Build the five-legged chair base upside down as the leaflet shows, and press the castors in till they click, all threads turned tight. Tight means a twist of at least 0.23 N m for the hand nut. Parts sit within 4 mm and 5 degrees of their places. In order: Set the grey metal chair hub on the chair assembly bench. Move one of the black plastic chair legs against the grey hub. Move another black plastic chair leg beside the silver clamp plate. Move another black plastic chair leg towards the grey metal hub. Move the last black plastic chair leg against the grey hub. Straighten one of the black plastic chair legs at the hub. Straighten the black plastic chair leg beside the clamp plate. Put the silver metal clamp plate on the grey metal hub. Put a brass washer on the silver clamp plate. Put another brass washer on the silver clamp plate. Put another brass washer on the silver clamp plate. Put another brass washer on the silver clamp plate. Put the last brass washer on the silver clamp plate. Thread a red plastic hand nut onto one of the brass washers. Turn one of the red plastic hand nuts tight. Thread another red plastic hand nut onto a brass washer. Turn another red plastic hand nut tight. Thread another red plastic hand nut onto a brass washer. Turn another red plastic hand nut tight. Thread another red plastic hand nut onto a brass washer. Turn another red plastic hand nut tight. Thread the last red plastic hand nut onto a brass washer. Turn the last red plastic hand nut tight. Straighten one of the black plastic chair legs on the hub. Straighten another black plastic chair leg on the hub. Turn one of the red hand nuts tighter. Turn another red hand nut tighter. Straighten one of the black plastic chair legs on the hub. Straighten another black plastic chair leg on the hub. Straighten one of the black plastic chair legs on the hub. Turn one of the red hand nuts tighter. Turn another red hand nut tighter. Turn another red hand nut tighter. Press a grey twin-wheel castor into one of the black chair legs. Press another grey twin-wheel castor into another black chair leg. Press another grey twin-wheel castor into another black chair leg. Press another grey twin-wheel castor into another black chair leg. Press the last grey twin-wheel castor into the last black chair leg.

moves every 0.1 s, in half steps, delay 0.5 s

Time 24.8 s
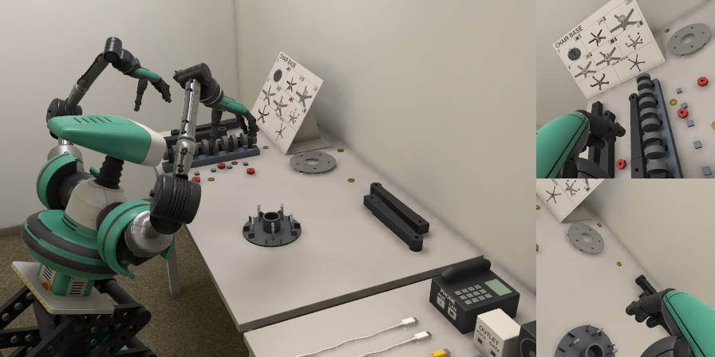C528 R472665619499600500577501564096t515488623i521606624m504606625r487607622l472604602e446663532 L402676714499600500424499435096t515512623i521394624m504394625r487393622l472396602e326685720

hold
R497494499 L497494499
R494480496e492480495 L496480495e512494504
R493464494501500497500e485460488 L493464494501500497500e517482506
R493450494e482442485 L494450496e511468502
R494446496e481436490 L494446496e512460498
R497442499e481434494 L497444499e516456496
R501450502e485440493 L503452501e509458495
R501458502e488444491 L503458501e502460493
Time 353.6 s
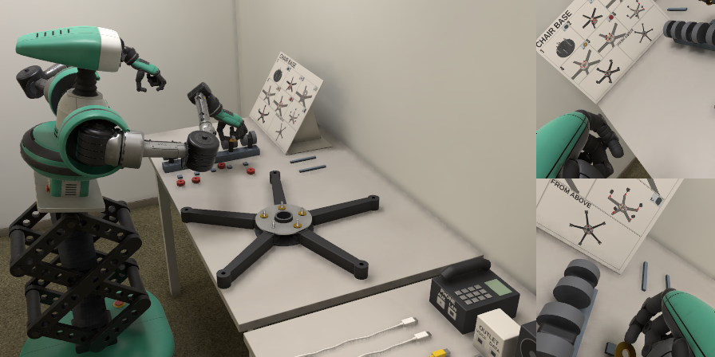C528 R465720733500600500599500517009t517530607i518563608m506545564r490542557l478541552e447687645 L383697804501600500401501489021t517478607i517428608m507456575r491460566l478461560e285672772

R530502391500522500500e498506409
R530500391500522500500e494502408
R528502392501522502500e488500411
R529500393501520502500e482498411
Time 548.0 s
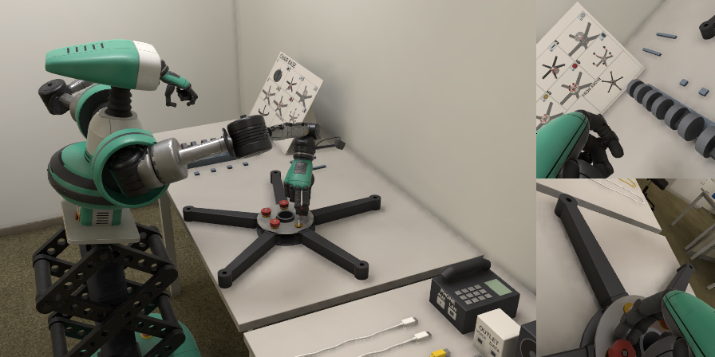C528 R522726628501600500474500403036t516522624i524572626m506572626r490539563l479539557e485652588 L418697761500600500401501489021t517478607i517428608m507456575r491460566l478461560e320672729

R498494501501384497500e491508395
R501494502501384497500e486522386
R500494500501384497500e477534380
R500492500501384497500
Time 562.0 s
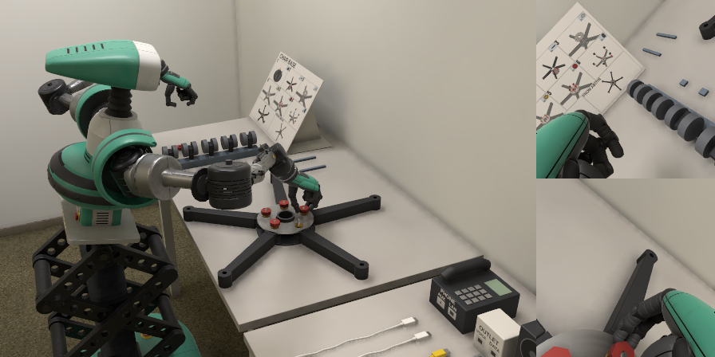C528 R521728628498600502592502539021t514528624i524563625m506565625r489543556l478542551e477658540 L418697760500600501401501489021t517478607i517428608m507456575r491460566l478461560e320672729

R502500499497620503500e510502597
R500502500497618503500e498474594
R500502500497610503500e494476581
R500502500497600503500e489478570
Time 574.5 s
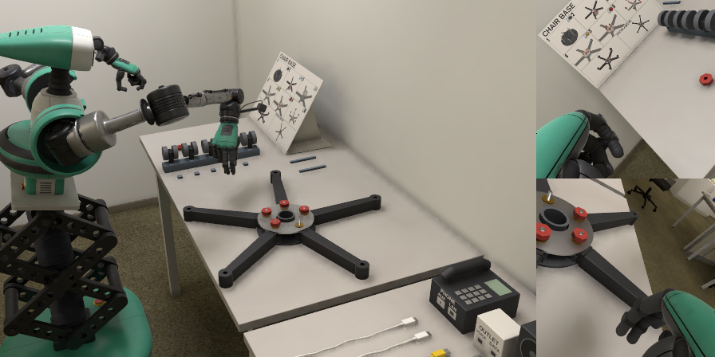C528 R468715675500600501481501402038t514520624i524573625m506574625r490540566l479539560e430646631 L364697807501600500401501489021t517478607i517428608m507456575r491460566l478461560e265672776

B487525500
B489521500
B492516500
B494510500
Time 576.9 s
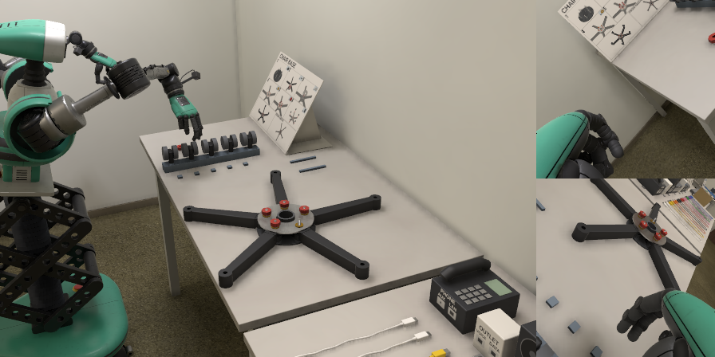C528 R431708726500600500559500419046t515517624i524577625m506577625r490540566l479539560e398638667 L337697830500600500401500489021t517478607i517428608m507456575r491460566l478461560e239672798

R465504585502428499500e499510513
R466516583503430501500e499514515
R473546565503444501500
R481572547503462501500
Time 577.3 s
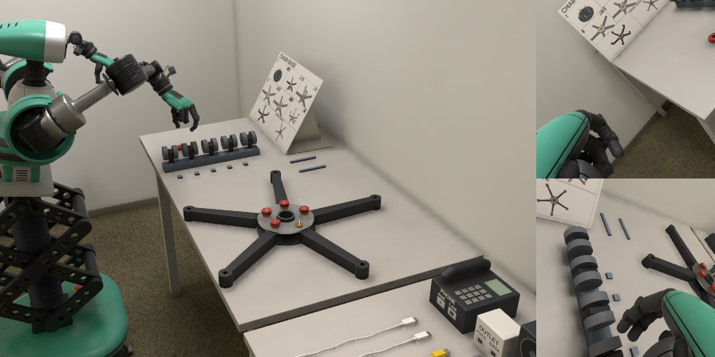C528 R423708746500600499594500466046t515517624i524577625m506577625r490540566l479539560e395637672 L337697830500600500401500489021t517478607i517428608m507456575r491460566l478461560e239672798

R489574528503478501500
R495554515504488500500e511538507
R500530504502494499500
hold
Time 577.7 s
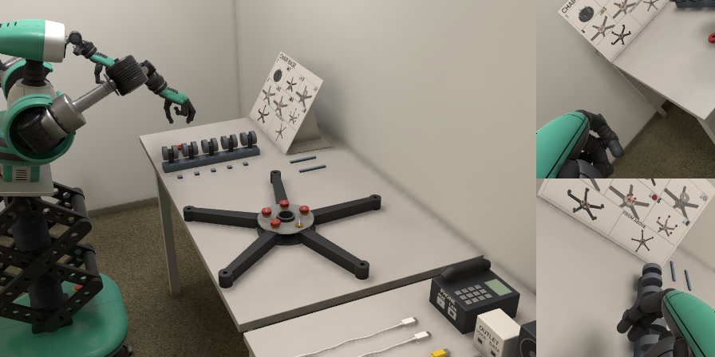C528 R416710764500600499599500517046t515517624i524577625m506577625r490540566l479539560e394639677 L337697830501600500401501489021t517478607i517428608m507456575r491460566l478461560e239671798

hold
hold
R499518496502502499500e508516493
R499538492e514536493
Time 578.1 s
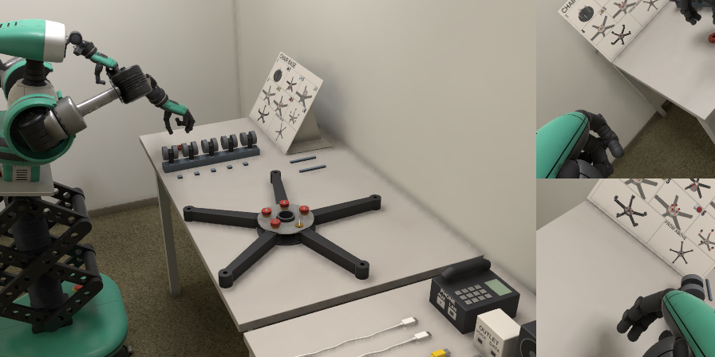C528 R414723769500600500595500532046t515517624i524577625m506577625r490540566l479539560e395647680 L337697830500600500401501489021t517478607i517428608m507456575r491460566l478461560e239671798

R498550490501502502500
R500548489
R499542492502502499500
R499532496
R498518501
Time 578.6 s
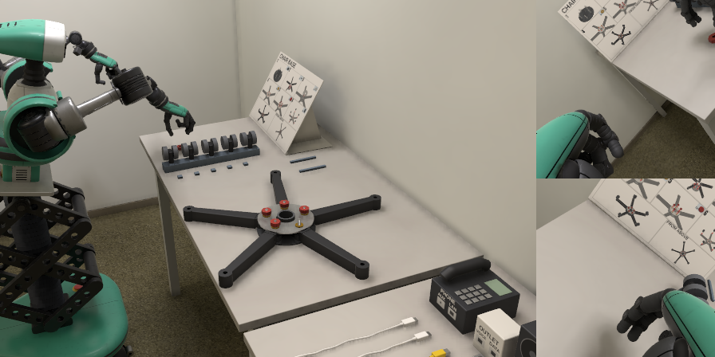C528 R414725769500600500595500532046t515517624i524577625m506577625r490540566l479539560e396649680 L337697830501600500401501489021t517478607i517428608m507456575r491460566l478461560e239672798

hold
hold
hold
hold
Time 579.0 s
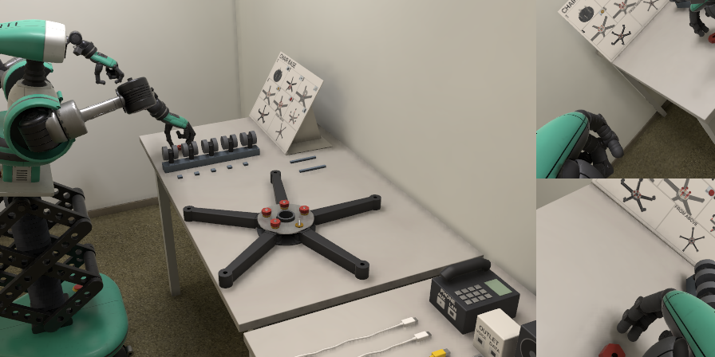C528 R414735767500600500595500531046t515517624i524577625m506577625r490540566l479539560e398656680 L337697830501600500401501489021t517478607i517428608m507456575r491460566l478461560e239672798

hold
R502498499
hold
R500498500
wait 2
Rt500505500i500496500m500495500
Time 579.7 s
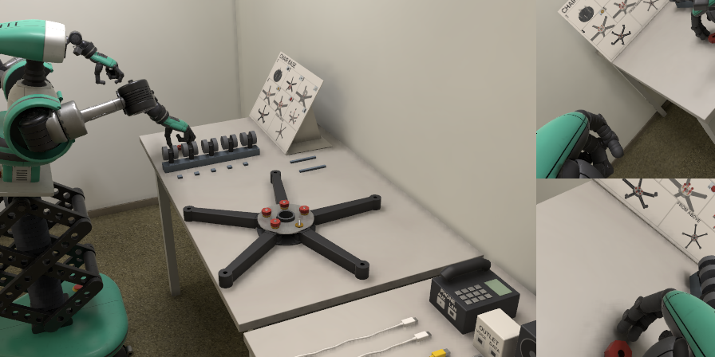C528 R414738767500600501595500531046t515517624i524577625m506577625r490540566l479539560e398657680 L337697830500600500401501489021t517478607i517428608m507456575r491460566l478461560e239672798

hold
Ri500496500m500495500
Rt500503500i500496500m500495500
Rt500503500i500496500m500495500
Ri500496500m500495500
Rt500503500i500496500m500495500
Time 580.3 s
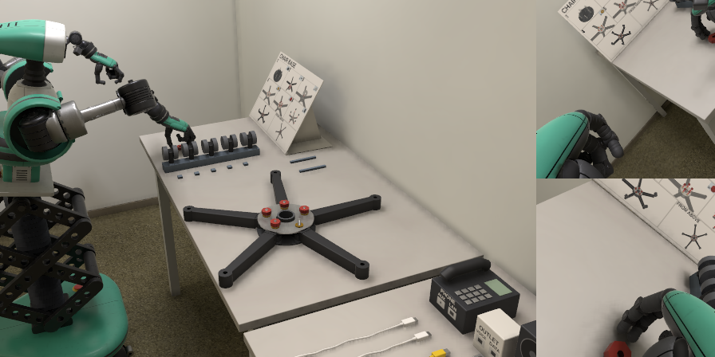C528 R414738767500600501595500531041t515519624i524575625m506574625r490540566l479539560e398657680 L337697830501600500401501489021t517478607i517428608m507456575r491460566l478461560e239672798

Ri500496500m500495500
Rt499503500i500496500m500495500
Rt499499500i500496500m500500499
Ri500496500m500501499
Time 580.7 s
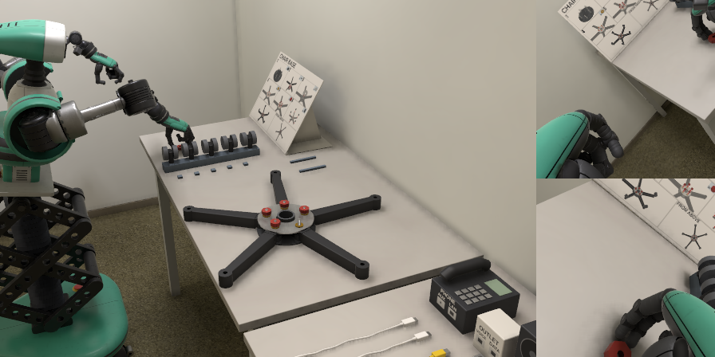C528 R414738767500600501595500531031t515523624i524570625m506568625r490540566l479539560e398657680 L337697830501600500401501489021t517478607i517428608m507456575r491460566l478461560e239672798

Rt500499500i500496500
Rt500504500i500499500m500498500
Rt501510498i499498499m500496499r500501498l500501498
Rt501512498m500495499r500500497l501500497
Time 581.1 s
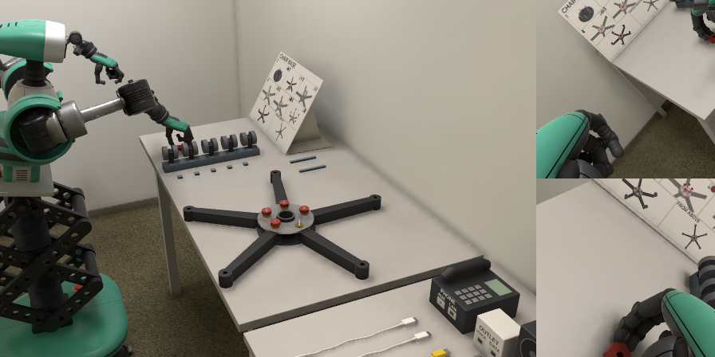C528 R414738767500600501595499531025t515524624i524565625m506563626r490540566l479539560e398657680 L337697830501600500401501489021t517478607i517428608m507456575r491460566l478461560e239672798

Ri499496499r500500497l501500497
Rt501511497i499494498m500494497r500500497l501500497
Rt501513497i499493498m499493497r500500497
Rr500500497l500500498
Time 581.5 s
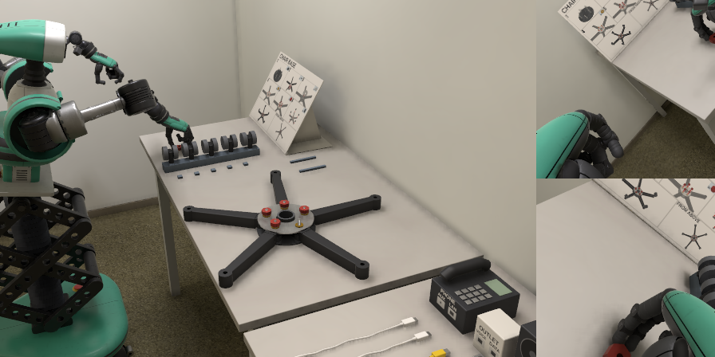C528 R414738767500600501595500531025t515524624i524563625m506563625r490540566l479539560e398657680 L337697830501600500401501489021t517478607i517428608m507456575r491460566l478461560e239672798

Rr500500497l500500498
Rl500500498
Rr500501498l500501498
hold
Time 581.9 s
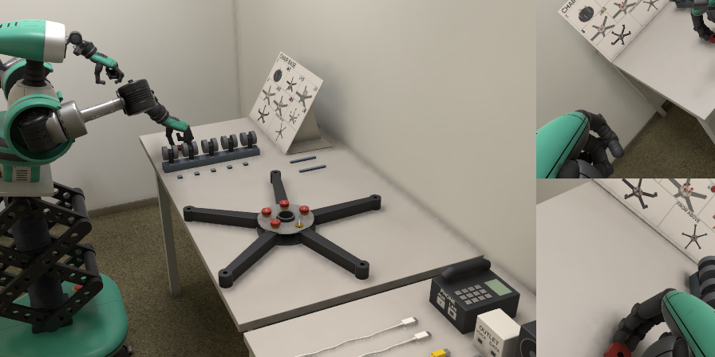C528 R414738767500600501595500531023t515526624i523563625m507563625r490540562l480539556e398657680 L337697830501600500401501489021t517478607i517428608m507456575r491460566l478461560e239672798

hold
R500494500r499501499l500501499
R500484500
R500470500
R500458500t500513497r500501499l500501499
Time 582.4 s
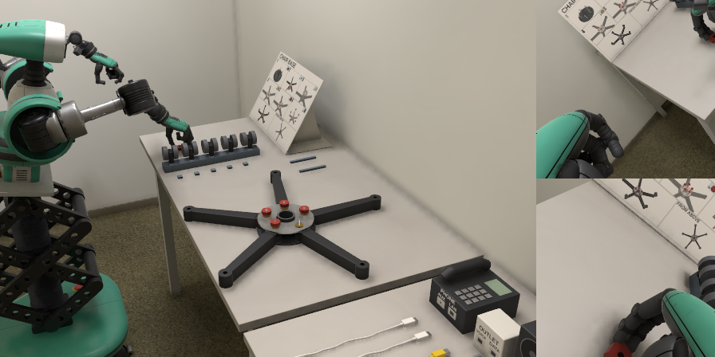C528 R414738767500600501595500531022t515526624i523563625m506563625r491541558l479540552e398657680 L337697830501600500401501489021t517478607i517428608m507456575r491460566l478461560e239672798

R499448498e497470492
R499438498
R500440500
R502452499
R502470499
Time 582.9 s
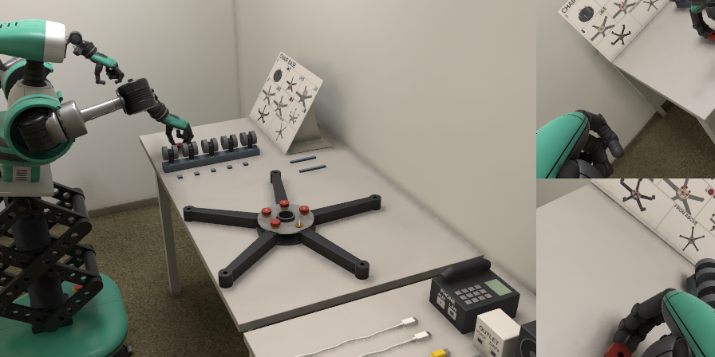C528 R414734767500600501595499531022t515526624i523563625m506563625r490541557l479541551e398656679 L337697830500600500401501489021t517478607i517428608m507456575r491460566l478461560e239672798

R500486500
hold
hold
hold
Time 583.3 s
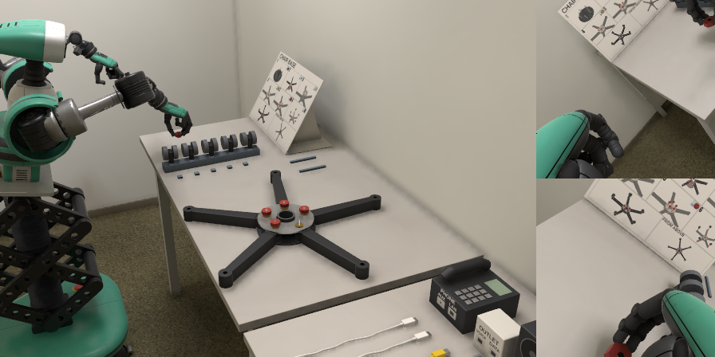C528 R414723767500600501595500531022t515526624i523563625m506563625r490542556l478542551e398650677 L337697830501600500401501489021t517478607i517428608m507456575r491460566l478461560e239672798

R501474491500492500500
R505450479500482500500e507470461
R510440458499464498500t501514496r500501499
R514448439499444498500t500513497
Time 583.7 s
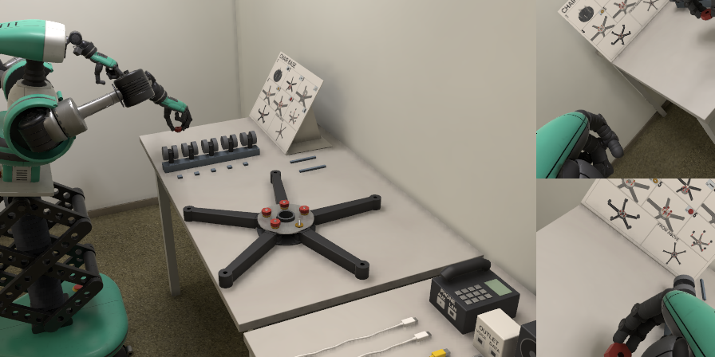C528 R414719767500600501595500531022t515526624i523563625m506563625r490542556l478542551e398648676 L337697830500600500401501489021t517478607i517428608m507456575r491460566l478461560e239672798

R516468428502432499500t500514496
R519488423503428501500t501516496i499492498m500492497
R520498422500426500500t501518495i499491497m500491496e512528383
R520500422500426500500t502519494m500490496e503532392
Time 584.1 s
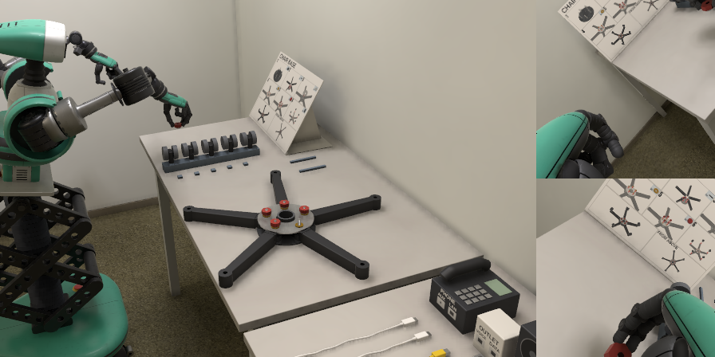C528 R414714766500600501593500537022t515526624i523563625m506563625r490542556l478542551e399646673 L337697830501600500401501489021t517478607i517428608m507456575r491460566l478461560e239672798

R520498422500426500500
R520500420500426500500
R520500422500426500500
R520502422498426501500
